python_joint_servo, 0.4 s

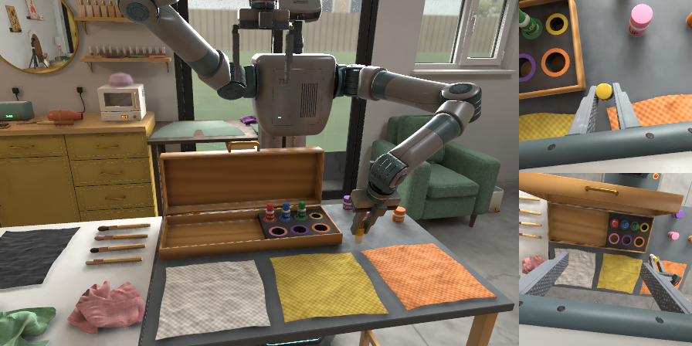R joints 136 41 -93 118 -47 97 -101, 405 -179 511, 0 0 -100, 0 100 0, 128. L joints 89 25 -114 93 -68 76 -118, 505 115 62, -43 -1 -90, -1 100 0, 27. Torso joints 747. Base. Camera 1376 -341 600, -92 15 -36, 16 99 1
right.servo_j([2.367, 0.722, -1.626, 2.062, -0.821, 1.700, -1.768])
right.gripper.move(0.128)
left.servo_j([1.549, 0.430, -1.992, 1.622, -1.195, 1.322, -2.065])
left.gripper.move(0.027)
torso.move(0.747)
base.move(0.000, 0.000, 0.000)

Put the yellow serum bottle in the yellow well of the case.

left.servo_j([1.566, 0.437, -1.982, 1.641, -1.184, 1.335, -2.053])
left.gripper.move(0.019)
